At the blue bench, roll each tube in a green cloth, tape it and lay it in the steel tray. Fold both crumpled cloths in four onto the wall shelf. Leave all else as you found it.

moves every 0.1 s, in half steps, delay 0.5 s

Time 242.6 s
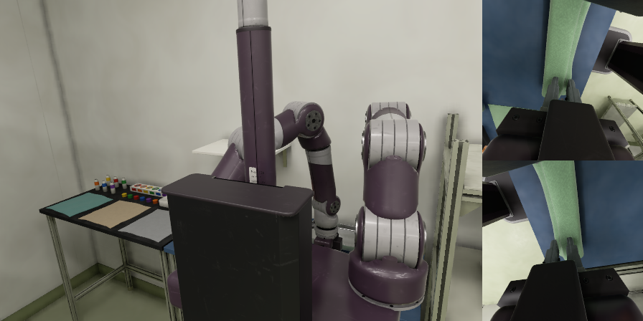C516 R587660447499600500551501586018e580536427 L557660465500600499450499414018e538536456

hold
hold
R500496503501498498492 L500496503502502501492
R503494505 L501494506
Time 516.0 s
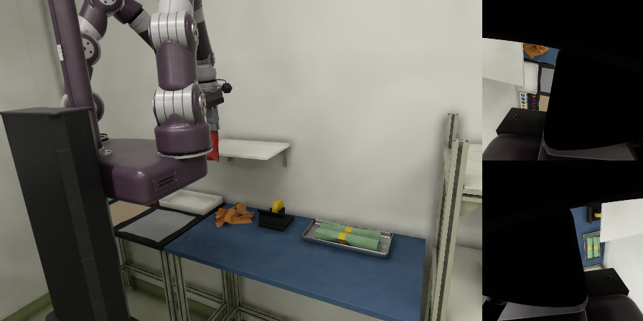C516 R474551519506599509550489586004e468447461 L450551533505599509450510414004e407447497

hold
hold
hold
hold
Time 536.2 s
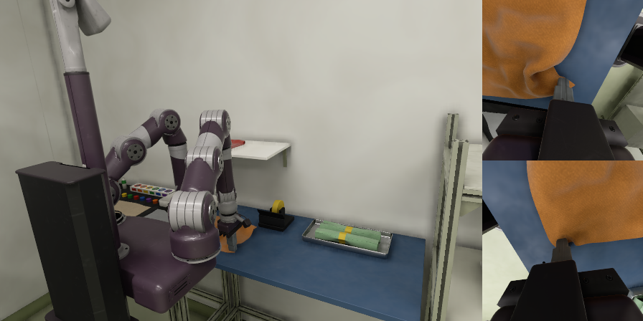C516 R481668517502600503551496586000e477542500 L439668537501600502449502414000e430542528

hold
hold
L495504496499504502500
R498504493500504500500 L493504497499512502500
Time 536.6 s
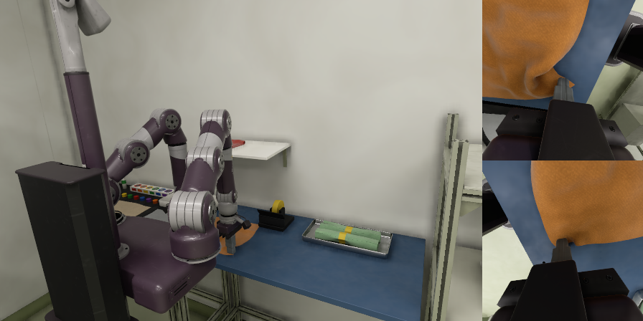C516 R480668514500600500551500586000e477542500 L438668535500600501449501414000e430541528

R496502489498510499500 L487502497499522502500
R494502485498514499500 L484502497499532502500
R494502485500516500500 L481502498500538500500
R494502485499518502500 L480502499500540500500
R496502486497518500500 L480502502502540501500
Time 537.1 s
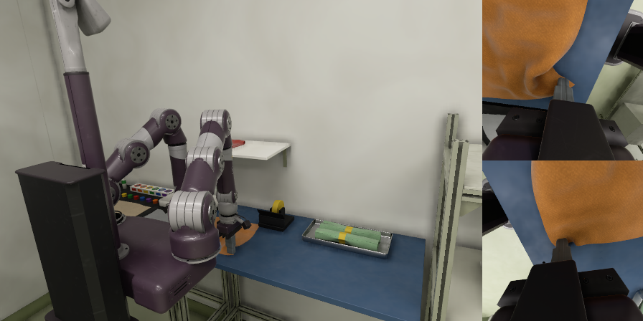C516 R480668514500600500551500586000e477542500 L437668535500600500447500415000e430541528

R494502488498518499500 L480502502502540501500
R494502488500516500500 L482502503500540500500
R494502488500516500500 L482502503500538500500
R496502486500518500500 L481500505502540501500
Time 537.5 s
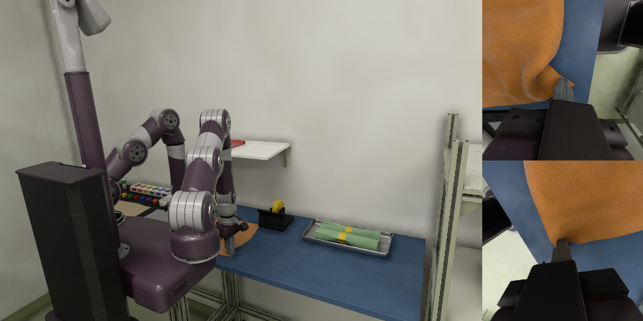C516 R480668512500600500560500580000e477542500 L434668535500600499429499430000e429541529

R494502485500518500500 L481502505502540501500
R494502488499514502500 L483502505499534502500
R495504491499512502500 L487500503499528502500
R498504493499508502500 L492502504500518500500
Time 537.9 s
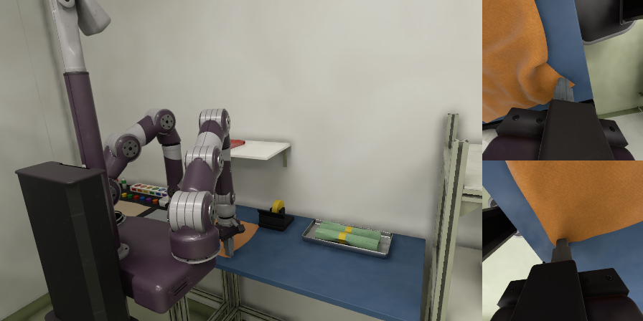C516 R479668510500600500569500572000e477542499 L431668535500600500412500453000e425541529

hold
hold
hold
Re499504492
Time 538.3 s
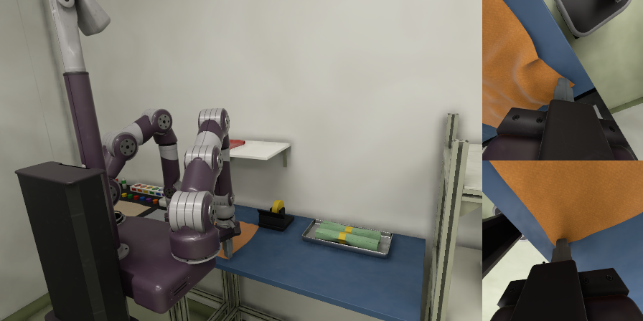C516 R478668508500600500578500562000e476541499 L427668537499600500402499480000e422541530

R500496497500498500500 L502494501502496501500
R502482501500496500500 L503480505502492501500
R505478504500496500500 L502478504500490500500
L500488500
hold
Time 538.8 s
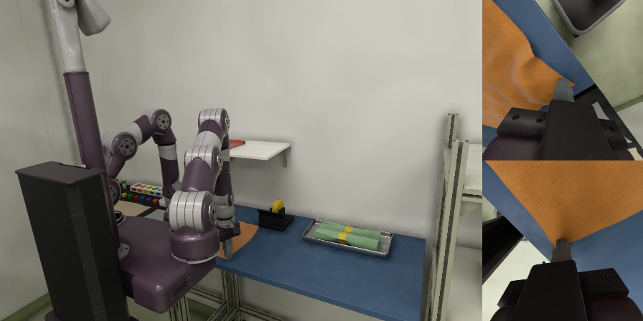C516 R478668507500600500579500561000e476541499 L427668537500600500401500483000e421541530

hold
hold
hold
hold
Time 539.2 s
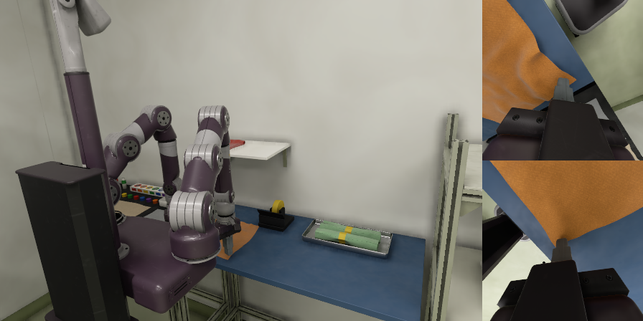C516 R479665508500600500578500563000e476539497 L427665538499600500402499478000e421538530

hold
Le495502493
Le492504488
Le487504482
R502492504500496500510e500500500 L503492503500492500510e480502477
R510482513500492500508e498496496 L507482513500480500508e476494476
R515478523500488500514e509488489 L514478524497472500507e478494482
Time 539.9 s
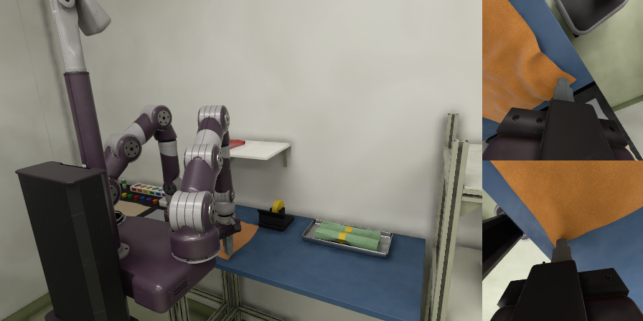C516 R479665508500600500578500563000e476539497 L427665538499600500402499478000e422538531

R520482529500486500500 L518484532496468502500
R522488533500486500513 L528486533491462498513
R522490536500486500500 L531486535495460496500
R522494536500486500509 L523494539500464500510
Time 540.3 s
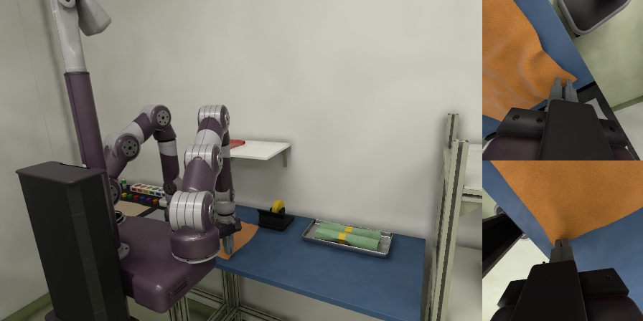C516 R479665509500600499576500565010e476538497 L428664539500600502403501474007e421538530

R521498535501486498500 L521496540500466500500
R521500535503486500510 L521498538500466500509
R522502536503486500500 L520502536501466498500
R522504536500484500509 L520506536501466498509
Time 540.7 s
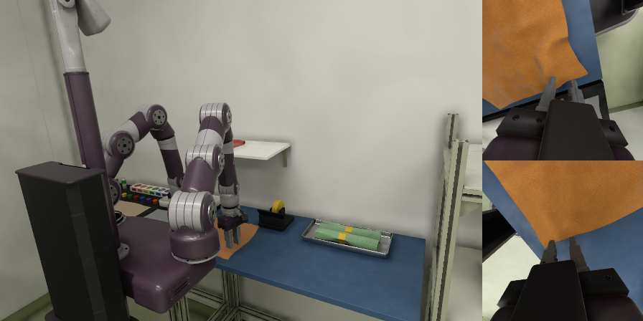C516 R483661516500600499569501572027e478537495 L431661546499600500412499452027e418537528

R522506536500484500500 L521506538500466500500
R521508532501486498505 L519506533500470500505
R516506525501490498500 L514506527502478501500
R509504515501494498500 L509504515503486500500
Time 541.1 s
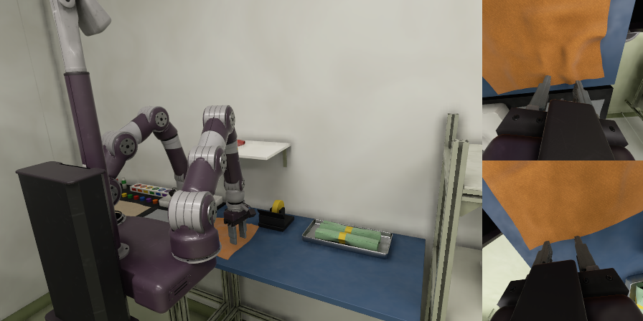C516 R488661524500600500561501579046e480539497 L436661555499600499428499431046e419539531

R503500505 L503500505
hold
L498498499500500500500
hold
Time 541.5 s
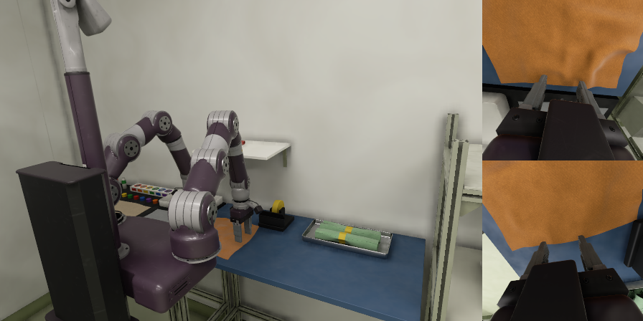C516 R493663531500600499552501585060e483543499 L440663563499600499446499416060e420543535

hold
R498508499 L497508495
R498516499 L495516491
R498520499 L495520491
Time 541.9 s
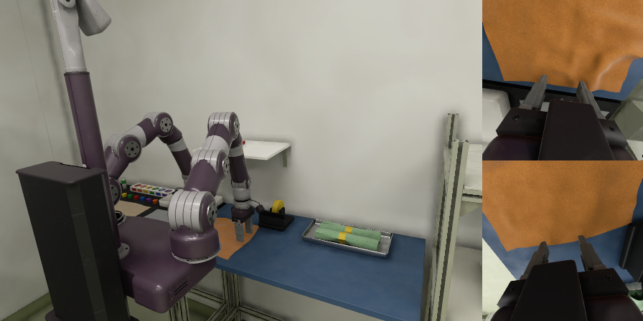C516 R494663533500600500551500586060e483545500 L441663564499600500449500414060e421545536

R498518499 L495518493
R500512497 L497510495
R500502497
hold
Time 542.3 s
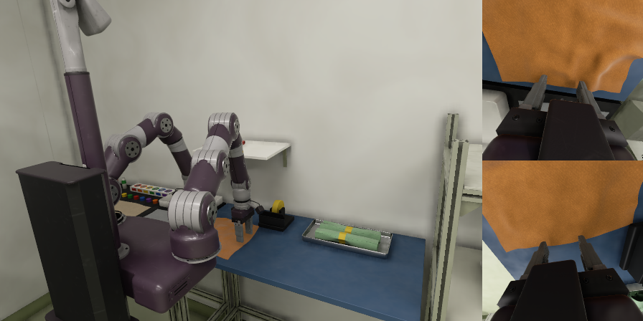C516 R494665533500600500551500586060e483545500 L440664564499600500449499414060e421545536

hold
R498500499
R498502499 L498502499
R498504499 L498504499
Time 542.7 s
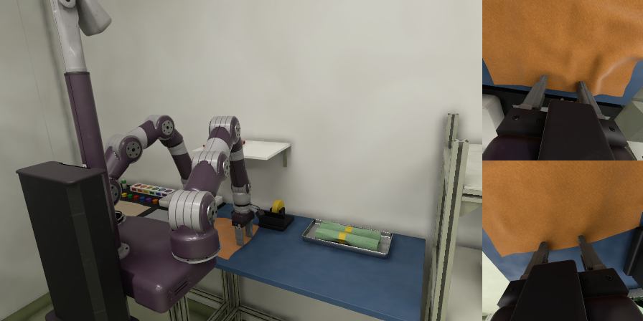C516 R494668533500600500551500586060e484548502 L440668563499600500449499414060e422548537

R498504499 L500504497
R500504497 L500504497
R501506498 L500506497
hold
hold
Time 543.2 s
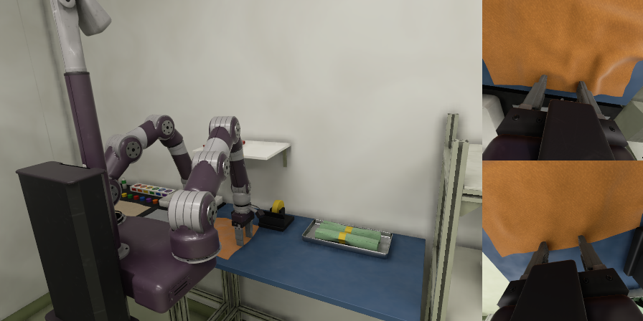C516 R493668533500600500551500586060e484548502 L440668563499600500449499414060e422548537

L498504499
hold
hold
R500504497500500500500
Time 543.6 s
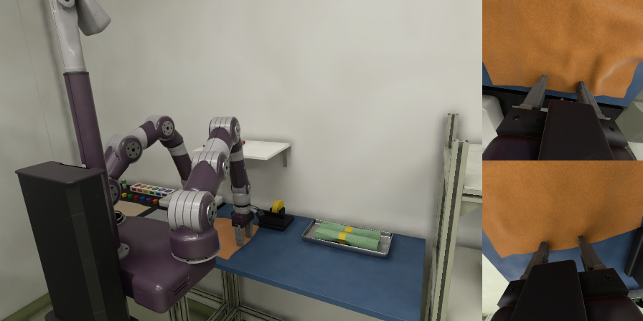C516 R493669533500600500551500586060e484549502 L440668563499600500449500414060e422548537

hold
R500504497499500502490 L500504497500500500490
R500506497499500502490 L500504497500500500490
R500506497
R500504497
R500504497500500500493 L498504499500500500493
hold
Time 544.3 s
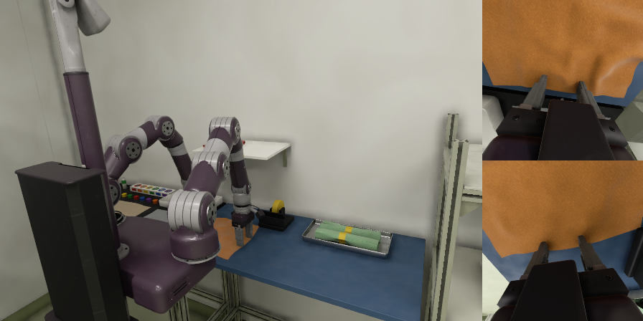C516 R493669533500600499551501586050e484549502 L440668563499600500449500414056e422548537

R500506497
hold
R500504497498500499491 L498504499500500500491
hold
